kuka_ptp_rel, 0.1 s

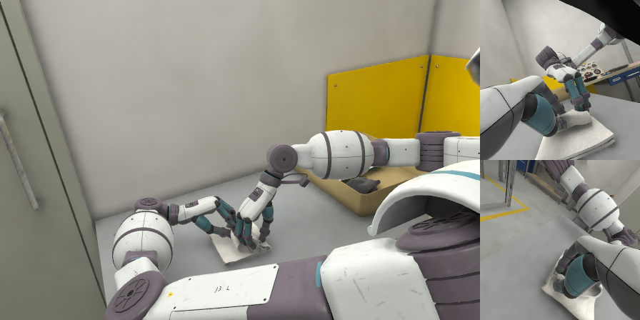R joints 98 19 -79 91 90 -61 -33, 663 179 41, -1 1 -100, -13 99 1, 15, tips 22 42 153, 30 79 154, 6 77 155. L joints 84 44 -60 63 145 -89 -84, 729 231 55, -31 -61 -73, 1 76 -65, 0, tips 22 -44 153, 31 -64 155, 8 -62 155. Torso joints 406. Base. Camera -85 524 704, 83 -35 -44, -42 -90 -8

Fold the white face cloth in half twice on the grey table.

R: GRIP(0.0)
R: SET_thumb({thumb_x 1.3, thumb_y 10.2, thumb_z -4.0})
R: SET_index({index_x 0.0, index_y -6.9, index_z -2.0})
R: SET_middle({middle_x 1.0, middle_y -3.9, middle_z -2.0})
